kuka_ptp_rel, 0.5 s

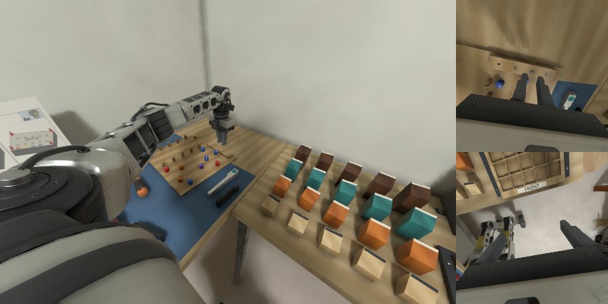R joints 33 100 -11 119 -71 105 -153, 294 -407 248, 0 0 -100, 0 -100 0, 110. L joints 73 49 -64 51 -107 93 -5, 540 457 72, -1 0 -100, -7 -100 0, 20. Torso joints 391. Base. Head 40 37. Camera 106 56 458, 61 51 -61, 64 -77 0

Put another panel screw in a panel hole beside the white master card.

R: PTP_REL {A1 -0.03, A2 -0.02, A3 0.06, A4 0.01, A5 0.00, A6 0.03, A7 0.03}
L: PTP_REL {A1 -1.40, A2 -0.34, A3 -0.21, A4 -0.67, A5 0.04, A6 -1.75, A7 -0.27}
